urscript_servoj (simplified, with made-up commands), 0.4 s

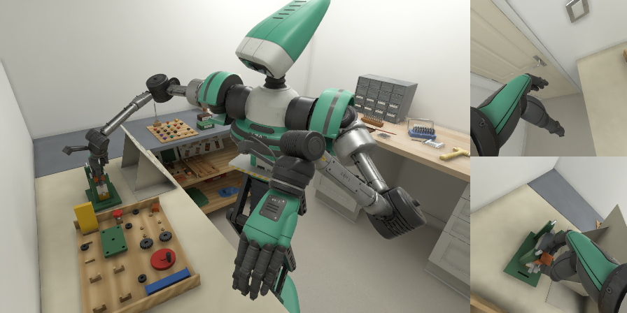R joints 61 92 -84 93 57 -82 121, 320 -631 1008, 4 4 -100, -34 -94 -5, 23, tips 15 28 124, 24 66 125, 7 66 125, -10 43 56, -22 42 51. L joints 52 45 -27 114 48 -102 36, 494 226 1235, 0 0 -100, -100 0 0, 96, tips 15 12 123, 21 -106 124, 4 -106 125, -13 -107 122, -28 -104 102. Torso joints 416. Base. Camera 796 372 1631, -73 -48 -48, -56 83 2
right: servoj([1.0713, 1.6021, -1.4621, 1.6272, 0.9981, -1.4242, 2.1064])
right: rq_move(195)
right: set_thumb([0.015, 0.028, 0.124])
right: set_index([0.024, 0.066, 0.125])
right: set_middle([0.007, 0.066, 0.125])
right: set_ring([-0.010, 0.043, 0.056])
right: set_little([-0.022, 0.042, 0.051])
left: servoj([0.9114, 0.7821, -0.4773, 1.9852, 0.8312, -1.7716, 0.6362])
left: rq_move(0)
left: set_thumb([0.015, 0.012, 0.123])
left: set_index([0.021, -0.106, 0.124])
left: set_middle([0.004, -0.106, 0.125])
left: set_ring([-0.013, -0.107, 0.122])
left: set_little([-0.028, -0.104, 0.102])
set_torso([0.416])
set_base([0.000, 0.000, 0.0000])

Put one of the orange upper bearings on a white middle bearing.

right: servoj([1.0634, 1.5879, -1.4665, 1.6225, 0.9804, -1.4302, 2.1205])
right: rq_move(235)
right: set_thumb([0.017, 0.053, 0.115])
right: set_index([0.022, 0.052, 0.121])
right: set_middle([0.006, 0.054, 0.120])
right: set_ring([-0.010, 0.043, 0.055])
set_base([0.000, 0.000, 0.0002])
